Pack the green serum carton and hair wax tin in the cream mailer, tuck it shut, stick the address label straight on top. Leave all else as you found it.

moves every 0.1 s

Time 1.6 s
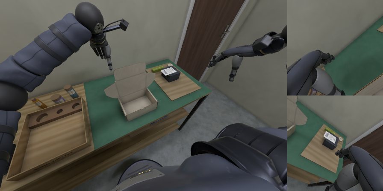C550 R591567344500600500463500593096t515488623i521606624m504606625r487607622l472604602e630572271 L456565362500600500537500407096t515512623i521394624m504394625r487393622l472396602e410546287

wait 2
Li501500500r500511501l500502501
Li502500500m501500500r500542494l502524507
Li502500500m502500500r502564467l506554496
Lr503551448l507561468
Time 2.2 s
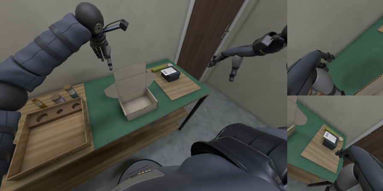C550 R591567344500600500463500593096t515488623i521606624m504606625r487607622l472604602e630572271 L456565362500600500537500407096t515512623i523395624m505394625r488437614l474423609e410546287

Ll504538454
Ll502512463
Ll500500483
Lr500500495l501499494
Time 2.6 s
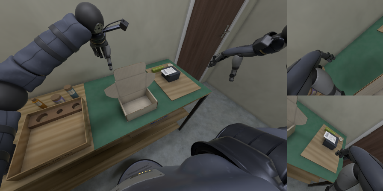C550 R591567344500600500463500593096t515488623i521606624m504606625r487607622l472604602e630572271 L456565362500600500537500407096t515512623i523394624m506394625r490460571l479462562e410546287

hold
Ri501500500r500489501l500498501 Lr500499497
Ri502500500m501500500r500458494l502476507 Lr500500499
Rm502500500r502437467l506446496
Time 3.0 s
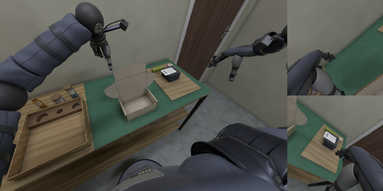C550 R591567344500600500463500593096t515488623i522605624m504606625r487591622l472598605e630572271 L456565362500600500537500407096t515512623i523394624m506394625r490460567l479460559e410546287

Rm502500500r503449447l507439468
Ri501500500r502476456l505461455
Rr501496479l501489465
Rl500501483
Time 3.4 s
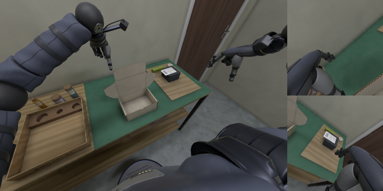C550 R591567344500600500463500593096t515488623i524605624m506606625r490539571l478538566e630572271 L456565362500600500537500407096t515512623i523394624m506394625r490460567l479460559e410546287

Rr500500498
R500493500r500501496l501500497 L500494500
R500483500 L500485500
R500477500r500500498 L500474499
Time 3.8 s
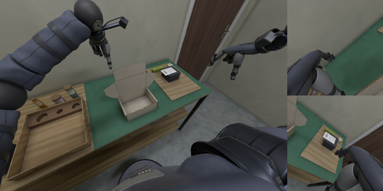C550 R591564344500600500463500593096t515488623i524605624m506606625r490540567l479539560e630571273 L456562362500600500537500407096t515512623i523394624m506394625r490460567l479460559e411544287

R500477499r500500499 L500465499e505472498
R499484499 L500466500e505468497
R500493499 L500473500
R500499500 L500485500
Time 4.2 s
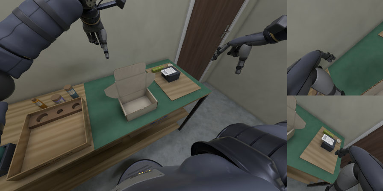C550 R591558344500600500463500593096t515488623i524605624m506606625r490540566l479539560e630567276 L456549362500600500537500407096t515512623i523394624m506394625r490460566l479460559e413534286

L500494500
hold
hold
hold
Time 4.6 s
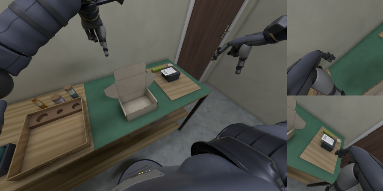C550 R591558344500600500463500593096t515488623i524605624m506606625r490540566l479539560e630567276 L456548362500600500537500407096t515512623i523394624m506394625r490460566l479460559e413533286

R500502499e500503500 L500503499e499503499
R500510500e500510500 L500510500e500510499
R500518500e500518500 L500518500e500518500
R500522500e500521499 L500522501e500521500
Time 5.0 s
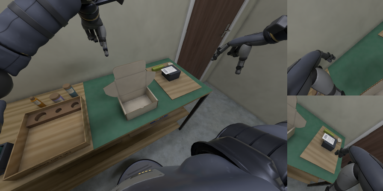C550 R591558344500600500463500593096t515488623i524605624m506606625r490540566l479539560e630567276 L456548362500600500537500407096t515512623i523394624m506394625r490460566l479460559e413533286

R500520500e500520500 L500521500e500520500
R500514500e500516501 L499515499e500516500
R500506500
hold
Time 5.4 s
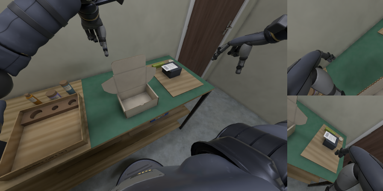C550 R591557344500600500463500593096t515488623i524605624m506606625r490540566l479539560e630567276 L456548362500600500537500407096t515512623i523394624m506394625r490460566l479460559e413533286

hold
hold
hold
hold
B500500495
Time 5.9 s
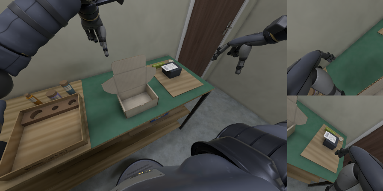C550 R591558344500600500463500593096t515488623i524605624m506606625r490540566l479539560e630567276 L456548362500600500537500407096t515512623i523394624m506394625r490460566l479460559e413533286

L500500500 B500500488
B500500479
R501500499 B500500471
L502500500 B500500463
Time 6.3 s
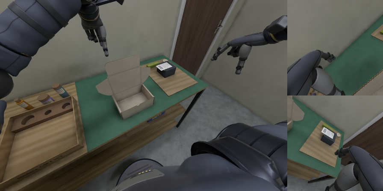C550 R591558344500600500463500593096t515488623i524605624m506606625r490540566l479539560e629567278 L456548362500600500537500407096t515512623i523394624m506394625r490460566l479460559e412533285

R501500499 B500500456
B500500449
R501500499 B500500442
L501500500 B500500437
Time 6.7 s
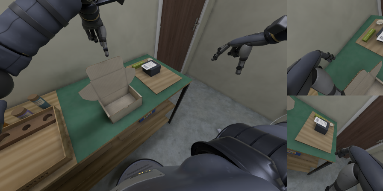C550 R592558344500600500463500593096t515488623i524605624m506606625r490540566l479539560e629567279 L457548362500600500537500407096t515512623i523394624m506394625r490460566l479460559e412533284

B500500432
B500500428
R501499499 B500500423
B500500420
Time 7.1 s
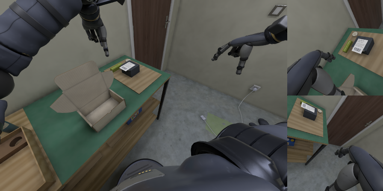C550 R592558344500600500463500593096t515488623i524605624m506606625r490540566l479539560e628567280 L457548362500600500537500407096t515512623i523394624m506394625r490460566l479460559e412533283

L501499499 B500500418
B500500417
B500500416
B500500415
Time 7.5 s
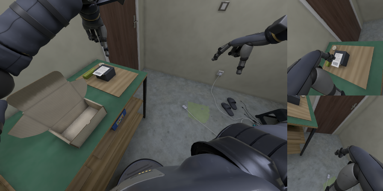C550 R592558344500600500463500593096t515488623i524605624m506606625r490540566l479539560e628567280 L457548362500600500537500407096t515512623i523394624m506394625r490460566l479460559e412533283

B500500416
B500500418
B500500422
B500500425
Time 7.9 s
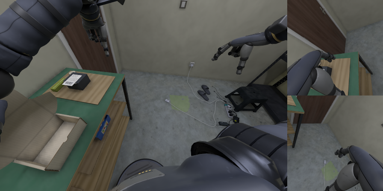C550 R592558344500600500463500593096t515488623i524605624m506606625r490540566l479539560e628567279 L457548362500600500537500407096t515512623i523394624m506394625r490460566l479460559e412533284

B500500429
B500500433
R499500500 L499500500 B500500439
B500500446
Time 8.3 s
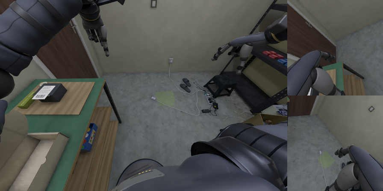C550 R592558344500600500463500593096t515488623i524605624m506606625r490540566l479539560e629567278 L457548362500600500537500407096t515512623i523394624m506394625r490460566l479460559e412533285

B500500452
L498500499 B500500459
B500500466
R498500500 B500500475
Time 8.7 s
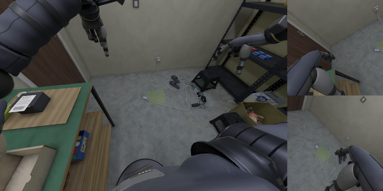C550 R592558344500600500463500593096t515488623i524605624m506606625r490540566l479539560e629567277 L457548362500600500537500407096t515512623i523394624m506394625r490460566l479460559e413533285

B500500483
R498499501 L498500500 B500500491
B504500497
B514500500
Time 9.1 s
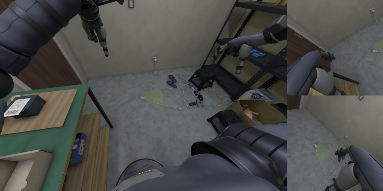C550 R591557344500600500463500593096t515488623i524605624m506606625r490540566l479539560e630567276 L456548362500600500537500407096t515512623i523394624m506394625r490460566l479460559e413533286

B529500501
B542500501
L497504506 B552500501
B558500500
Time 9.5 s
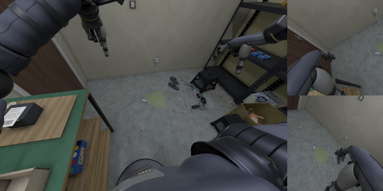C550 R591558344500600500463500593096t515488623i524605624m506606625r490540566l479539560e631567273 L456548362500600500537500407096t515512623i523394624m506394625r490460566l479460559e414533283

B559500500
B555500500
B546500500
B534500500
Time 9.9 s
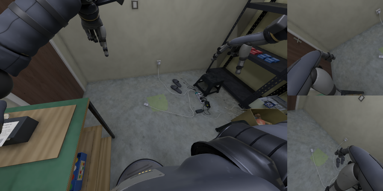C550 R591558344501600500463501593096t515488623i524605624m506606625r490540566l479539560e631567273 L456549362500600500537500407096t515512623i523394624m506394625r490460566l479460559e414533283

B520500500
B507500501
B500500506
R501499496 B498500513
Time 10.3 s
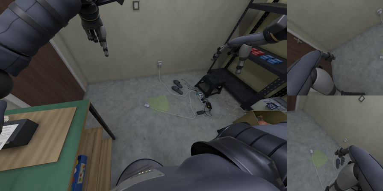C550 R591558344500600500463500593096t515488623i524605624m506606625r490540566l479539560e630567276 L456548362500600500537500407096t515512623i523394624m506394625r490460566l479460559e413533287

B499500521
B500500528
R498500502 L497501501 B501500535
B501500541
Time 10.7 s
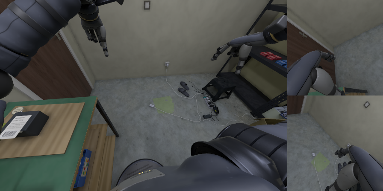C550 R591558344500600500463500593096t515488623i524605624m506606625r490540566l479539560e631567274 L456548362500600500537500407096t515512623i523394624m506394625r490460566l479460559e414533287

R499499499 B500500547
B499500553
R499500500 L499500500 B500500559
B500500564
